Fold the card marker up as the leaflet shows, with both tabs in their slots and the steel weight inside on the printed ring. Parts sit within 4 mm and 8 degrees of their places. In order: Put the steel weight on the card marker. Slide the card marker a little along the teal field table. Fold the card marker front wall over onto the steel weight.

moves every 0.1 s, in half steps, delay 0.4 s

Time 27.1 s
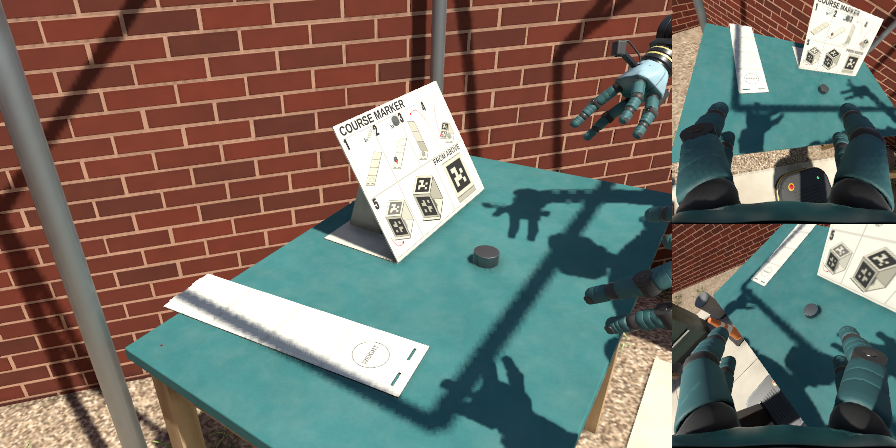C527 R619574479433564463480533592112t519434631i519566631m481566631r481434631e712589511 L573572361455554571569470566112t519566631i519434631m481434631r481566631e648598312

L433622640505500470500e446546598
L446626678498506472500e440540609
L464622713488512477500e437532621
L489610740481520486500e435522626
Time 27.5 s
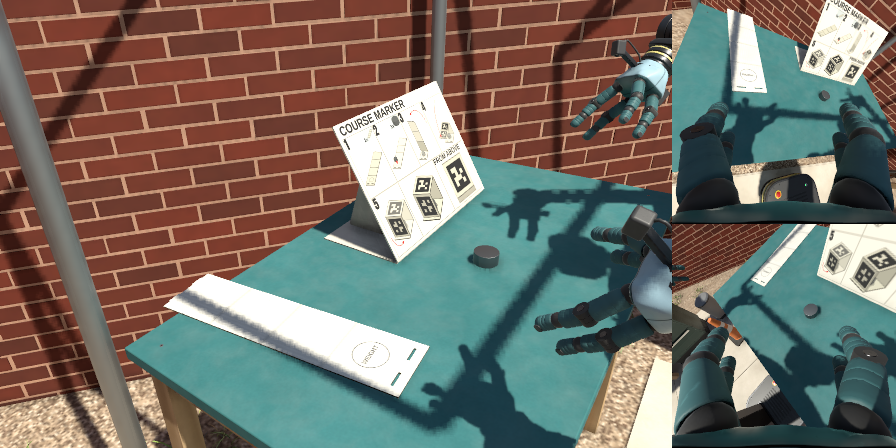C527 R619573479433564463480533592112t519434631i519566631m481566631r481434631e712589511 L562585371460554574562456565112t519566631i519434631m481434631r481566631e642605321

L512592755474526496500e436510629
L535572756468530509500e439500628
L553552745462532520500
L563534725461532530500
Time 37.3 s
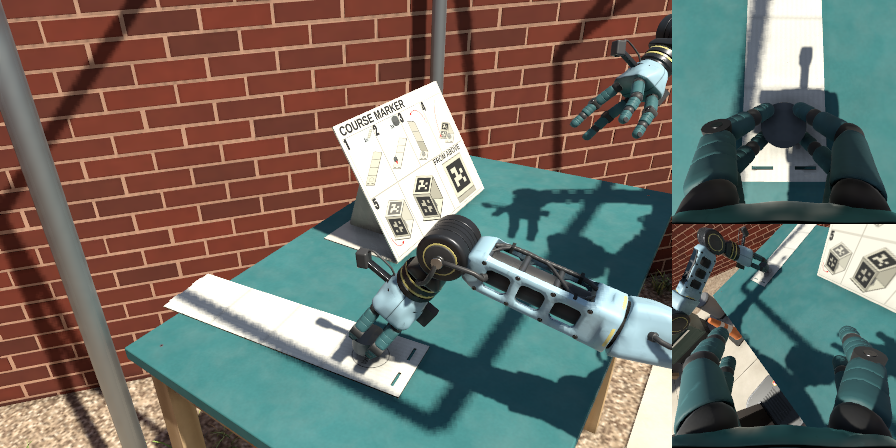C527 R619574479433564463480533592112t519434631i519566631m481566631r481434631e712589511 L508628407454585527550500587018t520517629i519482630m481476631r481524630e600593357

L504514499500500500500t499492497i501512495m501513496r501487496
Lt500501500i500499500m500499500r500501500
Lt500503500i500497500m500497500r500503500
Lt500506500i500494500m500495500r500505500
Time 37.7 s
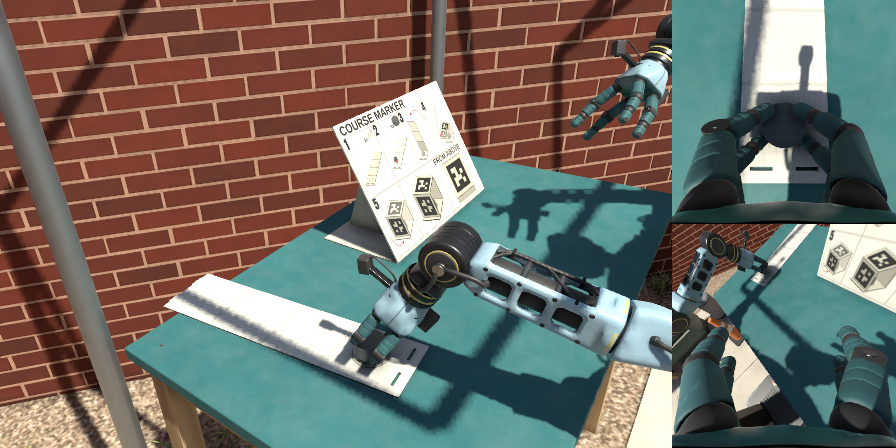C527 R619574479433564463480533592112t519434631i519566631m481566631r481434631e712589511 L509632407454585527550500587018t520517629i519482630m481476631r481524630e601594357

Lt499518501i500481501m500485500r500515500
Lt499517502i500477501m500484500
Li500477500m500492500r500507500
Li500491500m500499500
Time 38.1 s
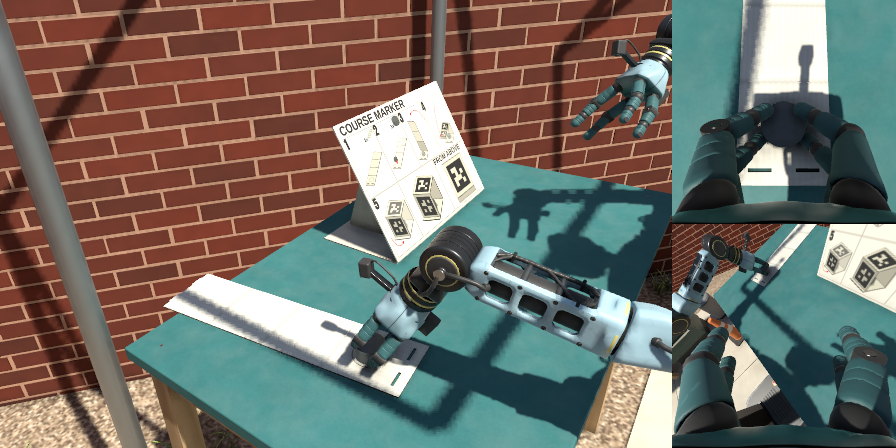C527 R619573479433564463480533592112t519434631i519566631m481566631r481434631e712589511 L509632407454585527550500587023t520519629i519480630m481472631r481527631e602594357

Lt500502500i500501500m500503500
hold
hold
hold
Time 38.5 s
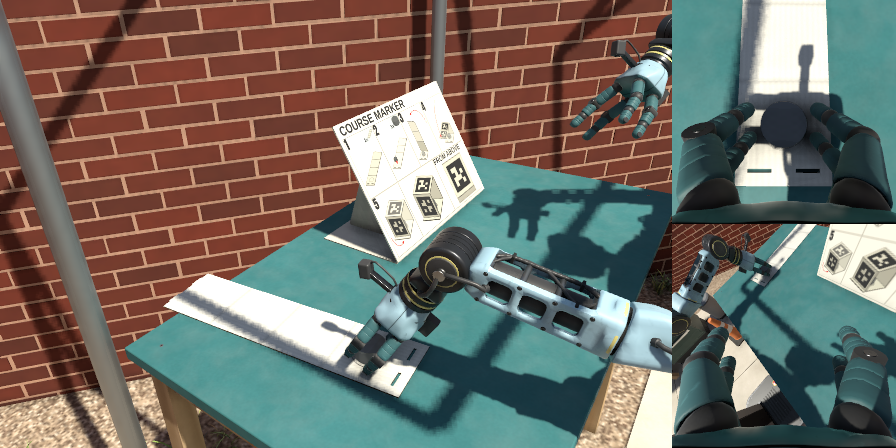C527 R619574480433564463480533592112t519434631i519566631m481566631r481434631e712589511 L509633407454585527550500587061t519536631i519458630m481460631r481538631e602594357

hold
L502498501
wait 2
L515490492
L531486481
L554482462
L571486449
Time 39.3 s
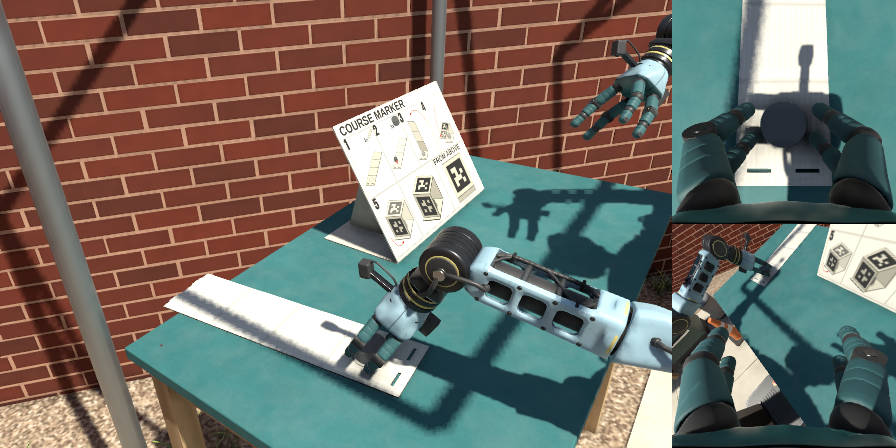C527 R619574479433564463480533592112t519434631i519566631m481566631r481434631e712589511 L509633407454585527550500587058t519537631i519462631m481463631r481537631e602594357

L574496446e548530427
L567508448
L549518463
L533526477
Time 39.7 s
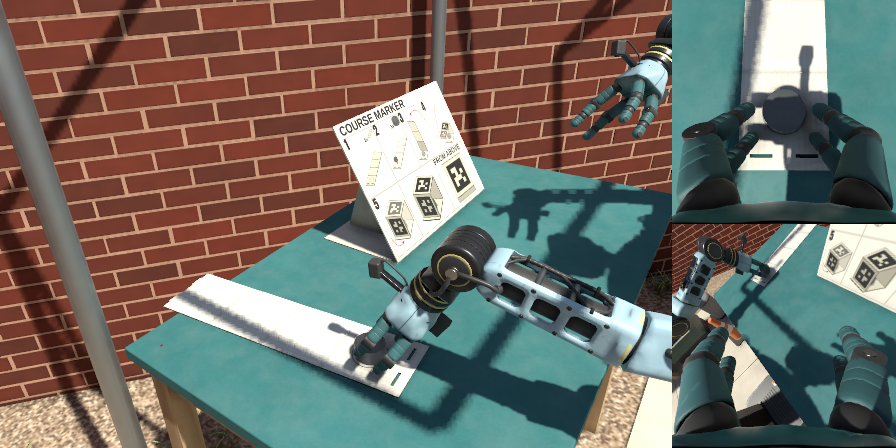C527 R619574480433564462480533592112t519434631i519566631m481566631r481434631e712589511 L515631403454585527550500587058t519537631i519462631m481463631r481537631e606598351

L511522491
L497512501
L487506507
L482504511
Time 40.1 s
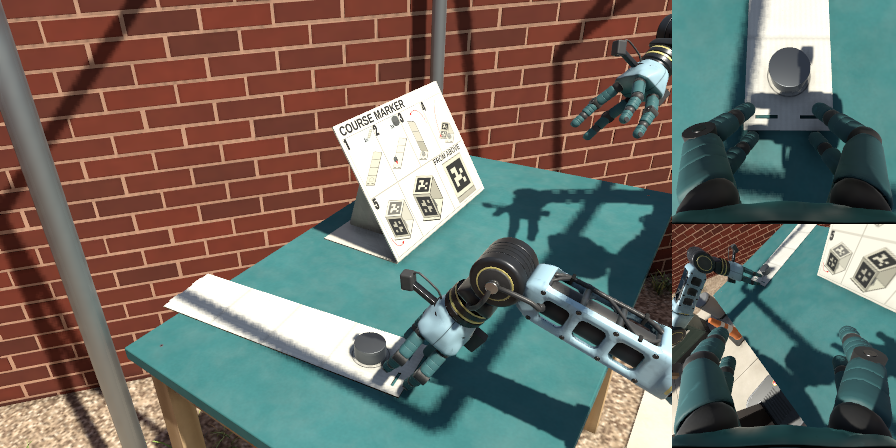C527 R619573479433564463480533592112t519434631i519566631m481566631r481434631e712589511 L524633397454585527550500587058t519537631i519462631m481463631r481537631e613601342

L473504512500502500500r500500501
L465504516501508503500
L454504521503514503500
L442504526503520505500r500499501
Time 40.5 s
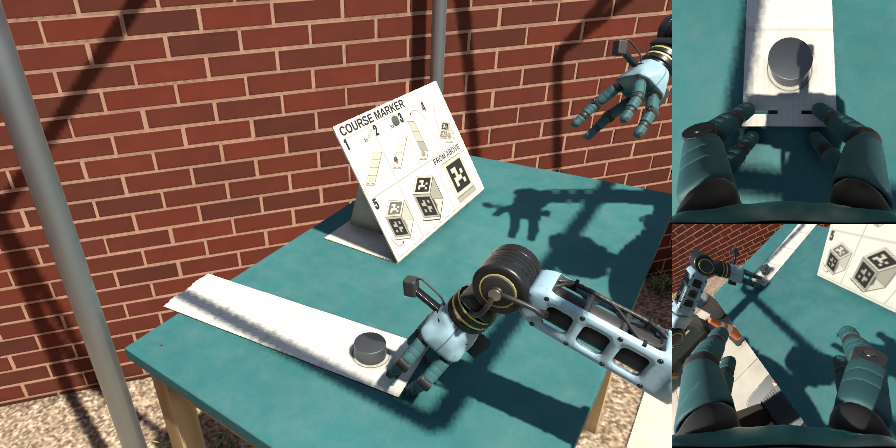C527 R619573479433564463480533592112t519434631i519566631m481566631r481434631e712589511 L523634397454585526550500587058t519537631i519462631m481463631r481537631e612601343

L432504531505524506500m500500501
L431504533505526506500
L440506529505522506500
L453504523503518505500
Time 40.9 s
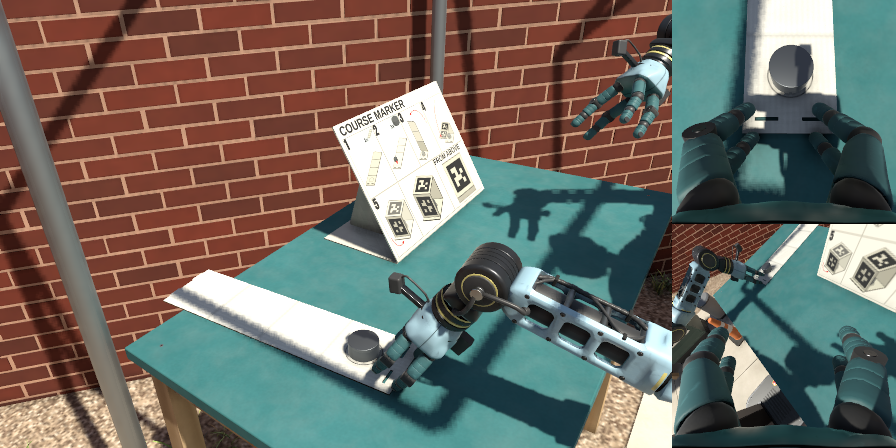C527 R619573479433564463480533592112t519434631i519566631m481566631r481434631e712589511 L517633400455584530555500584058t519537631i519462631m481463631r481538631e607599347

L472494514r500498500
L485480508
L494454505m500499500
L496430505
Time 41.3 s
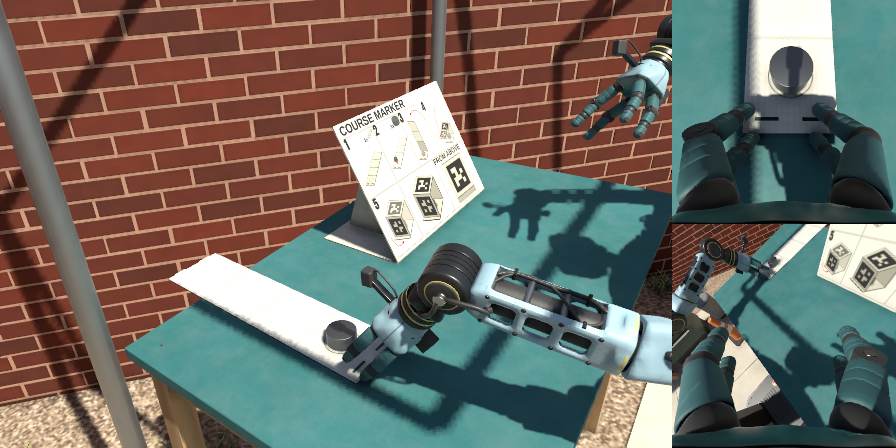C527 R619573480433564463480533592112t519434631i519566631m481566631r481434631e712589511 L507633404457583537565499576058t519537631i519462631m481464631r481538632e600593354

L496418507r500500499
L493422508
L491438510r500501500
L492458506r500501500
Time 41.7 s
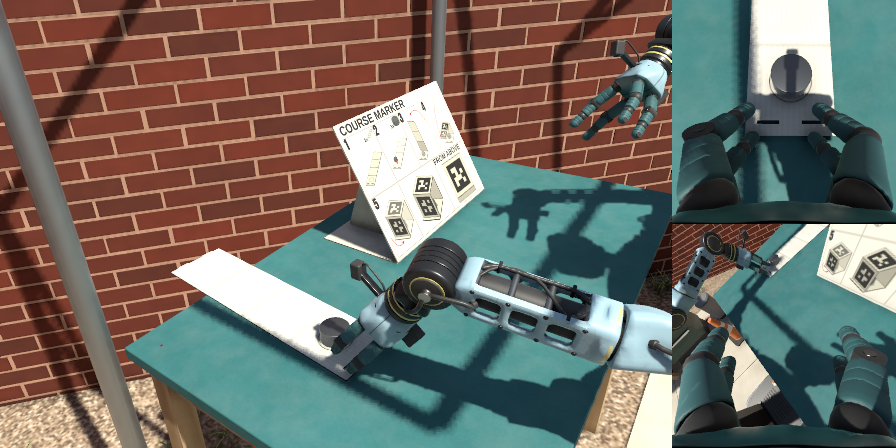C527 R619574480433564463480533592112t519434631i519566631m481566631r481434631e712589511 L505629406458582538567500575058t519537631i519462631m481463631r481536632e598591354

L497474503
hold
hold
hold
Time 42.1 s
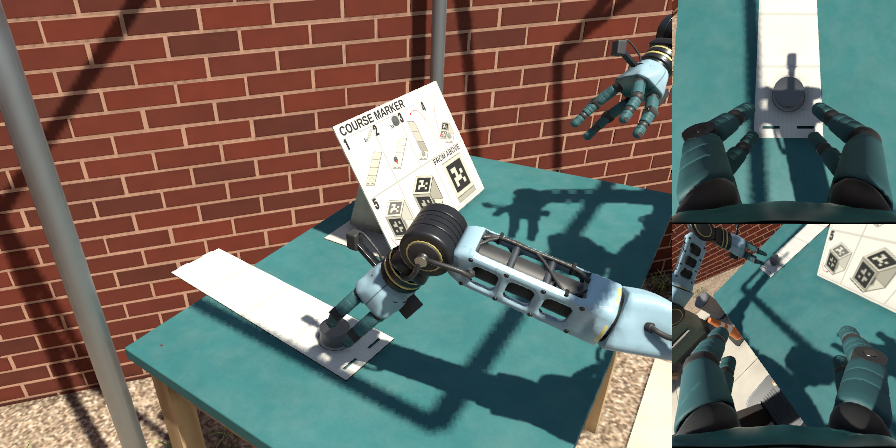C527 R619574480433564463480533592112t519434631i519566631m481566631r481434631e712589511 L503618407457582538567500575058t519537631i519462631m481463631r481537631e596587356

hold
hold
B501502499
B506506496
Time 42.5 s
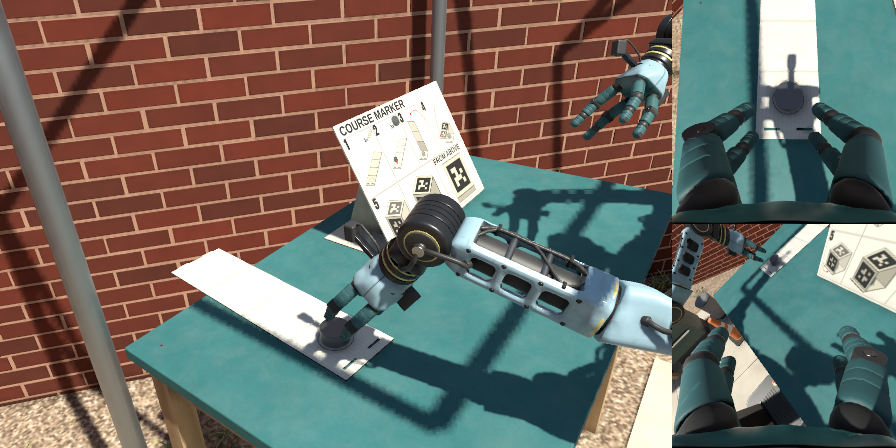C527 R619573479433564463480533592112t519434631i519566631m481566631r481434631e712589511 L503617407457582538567500575058t519537631i519462631m481463631r481537631e595587356

B512514491
B519521487
L494504498 B525529483
B531535479
B536541474
L501500498 B541545471
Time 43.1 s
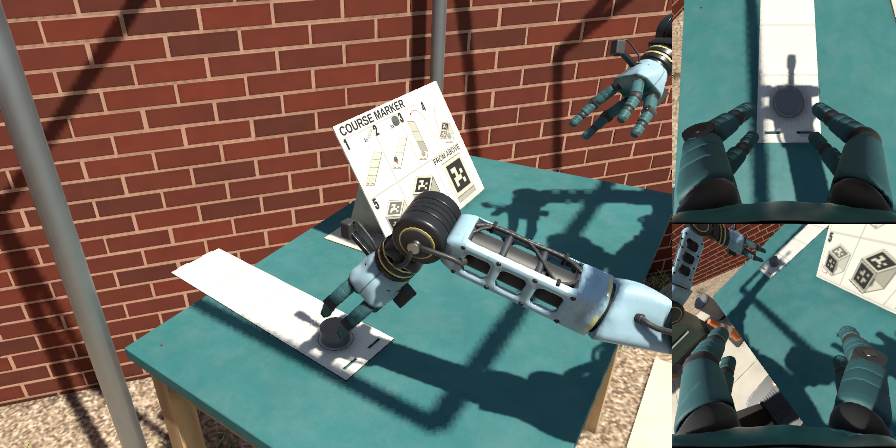C527 R615573480432564464482533593112t519434631i519566631m481566631r481434631e708589509 L498616410458582539568500573058t519537631i519462631m481463631r481537631e588586356

B545548469
B547551468
B549553467
B550554466
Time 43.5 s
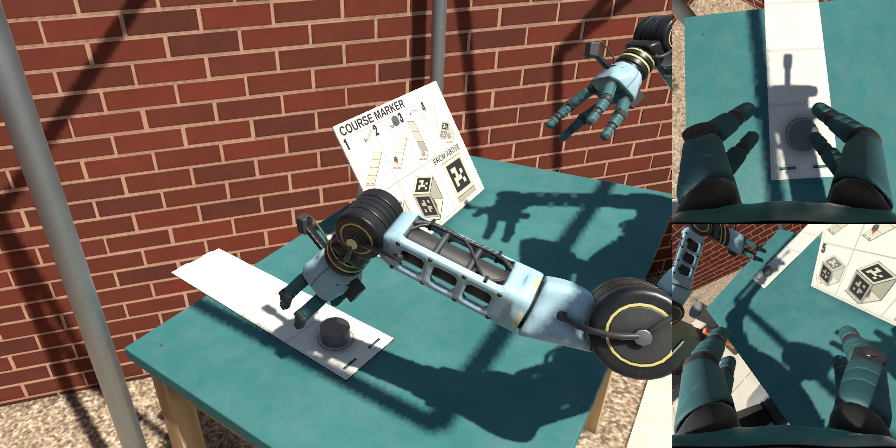C527 R602573479430564468488533593112t519434631i519566631m481566631r481434631e695589502 L481616417461582541572500569058t519537631i519462631m481463631r481537631e565586359

B549554466
B548553466
B546550468
B543547471
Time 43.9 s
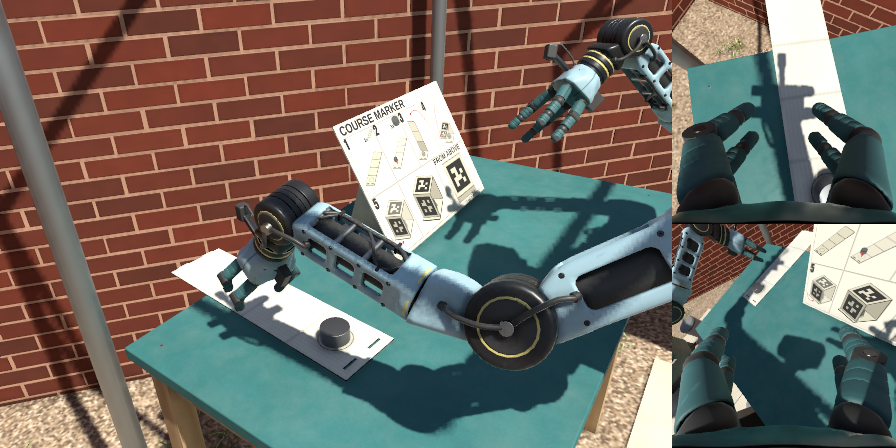C527 R582573481427564475496533594112t519434631i519566631m481566631r481434631e677589495 L455617430465582545578500562058t519537631i519462631m481463631r481537631e533586364

B538542474
B533537476
B528531480
B522525485
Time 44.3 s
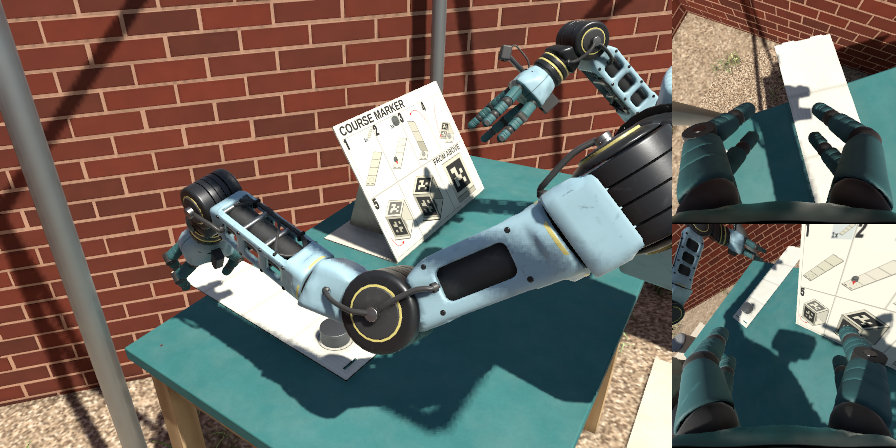C527 R562573484425564482505533594112t519434631i519566631m481566631r481434631e659589490 L431617445469582548584500554058t519537631i519462631m481463631r481537631e504586372

B515518489
B508510494
hold
hold
